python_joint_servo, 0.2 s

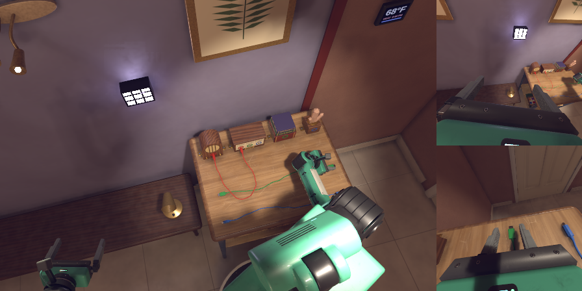R joints -6 7 26 80 -44 -81 -80, 292 -628 871, -34 -73 -60, -90 44 -2, 44. L joints -1 70 27 129 -87 64 -9, 501 367 1445, 68 -52 -53, -64 -76 -8, 110. Torso joints 928. Base. Camera 92 154 2381, 37 -26 -89, -64 -77 -5
right.servo_j([-0.109, 0.130, 0.452, 1.400, -0.776, -1.413, -1.395])
right.gripper.move(0.044)
left.servo_j([-0.022, 1.219, 0.473, 2.247, -1.521, 1.117, -0.162])
left.gripper.move(0.110)
torso.move(0.928)
base.move(0.000, 0.000, 0.000)

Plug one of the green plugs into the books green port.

right.servo_j([-0.100, 0.140, 0.452, 1.333, -0.777, -1.373, -1.358])
right.gripper.move(0.033)
left.servo_j([-0.021, 1.220, 0.472, 2.247, -1.521, 1.117, -0.161])
